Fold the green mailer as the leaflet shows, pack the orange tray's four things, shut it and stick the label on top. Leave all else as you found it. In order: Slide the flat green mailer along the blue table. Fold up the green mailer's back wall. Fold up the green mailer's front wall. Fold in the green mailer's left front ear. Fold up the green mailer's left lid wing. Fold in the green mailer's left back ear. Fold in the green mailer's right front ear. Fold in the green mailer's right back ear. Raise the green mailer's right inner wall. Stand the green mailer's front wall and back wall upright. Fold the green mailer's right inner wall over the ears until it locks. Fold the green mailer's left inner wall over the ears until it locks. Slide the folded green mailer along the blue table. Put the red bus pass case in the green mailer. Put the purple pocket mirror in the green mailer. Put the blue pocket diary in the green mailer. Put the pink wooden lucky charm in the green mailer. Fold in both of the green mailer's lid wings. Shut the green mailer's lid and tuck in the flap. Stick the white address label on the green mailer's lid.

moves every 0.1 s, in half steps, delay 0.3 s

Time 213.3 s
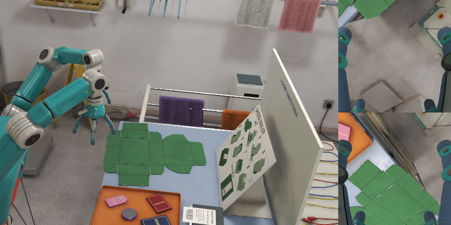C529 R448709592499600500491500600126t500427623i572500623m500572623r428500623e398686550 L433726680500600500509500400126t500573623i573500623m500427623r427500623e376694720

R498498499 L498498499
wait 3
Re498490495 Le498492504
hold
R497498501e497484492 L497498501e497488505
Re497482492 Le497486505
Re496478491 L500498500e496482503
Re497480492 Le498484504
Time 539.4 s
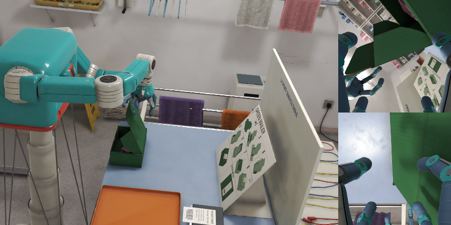C529 R492708643500600501435500576078t500454623i545500623m500545623r454500623e464654575 L485729683506512401483598510117t500565623i566500623m500434623r435500623e414729759

L496516482471496557500
L497512483473496549500
L497510487478496538500
L497506492487498525500
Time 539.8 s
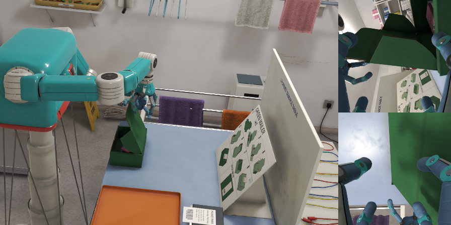C529 R492708644500600500435500576078t500454623i545500623m500545623r454500623e464654577 L485732679507492401443581489117t500565623i566500623m500434623r435500623e412733754

L497502496495500511500
L498498499498500504500
hold
hold
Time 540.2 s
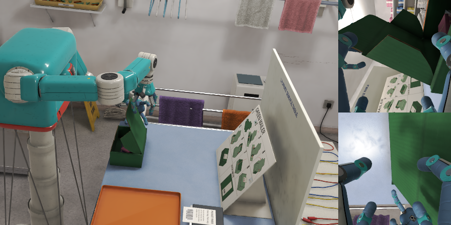C529 R492708644500600500435500576078t500454623i545500623m500545623r454500623e464654577 L485734677511483402428566480117t500565623i566500623m500434623r435500623e410735750

L496494500t500502500i502500500m500498500r498500500e496504496
L492492498t500507500i507500500m500493500r492500500
L487490495501498498500
L485490495501496498500
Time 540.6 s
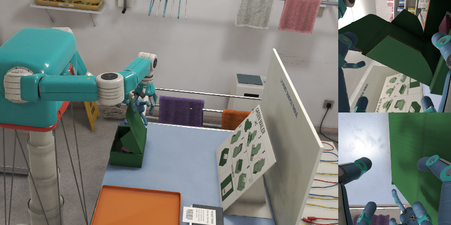C529 R492708644500600500435500576078t500454623i545500623m500545623r454500623e464655577 L485734677512483402427566480118t500566623i566500623m500434623r434500623e410736750

R496496500500498500500 L483490494
L483490489500498500500
R495496502500496500500 L487494482500498500500
R493496501500496500500 L491500478
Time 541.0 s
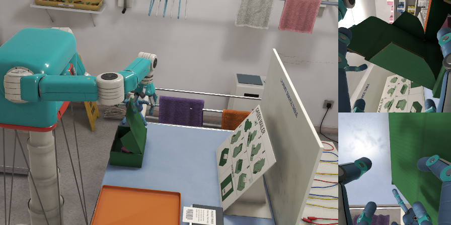C529 R492708644500600500434500575078t500454623i545500623m500545623r454500623e464655577 L482732676513483402428566479126t500573623i573500623m500427623r427500623e406736751

L497506479
R497496501500498500500 L499510484499500502500
L499512493
L499514497500500504500
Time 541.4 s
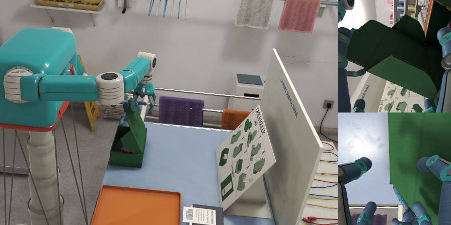C529 R491708644500600500433500574078t500454623i545500623m500545623r454500623e464654576 L480733672514483403428566478126t500573623i573500623m500427623r427500623e405737749

L498514499
L496512498r495500497
Lr492500496
L496510498r490500495
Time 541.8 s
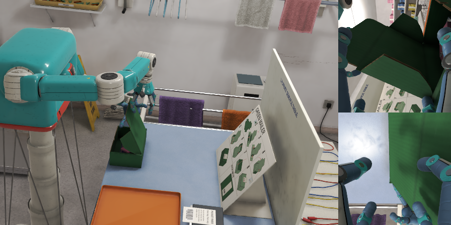C529 R491707644500600500432500573078t500454623i545500623m500545623r454500623e464654577 L481734671515482403428565477126t500572623i573500623m500427623r433500626e405738748

Lt500502499r488500495
Lr487500495
R498498499 Lr486500494
R494500499 Lt500503499r484500493
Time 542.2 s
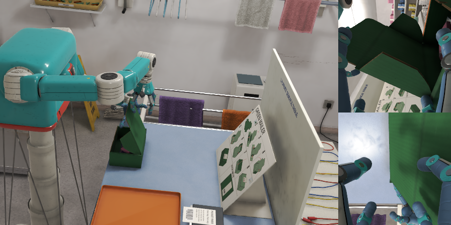C529 R491707644500600500432500573078t500454623i545500623m500545623r454500623e464654577 L481735671515482403428565477126t500571624i573500623m500427623r434500625e406738748

R489502499 L496512500r483500493
R481506497 Lr482500492
R474508498 L497514501t500504499r481500492
R470510498500502500500e499500488 L497514501502500505500r480500491
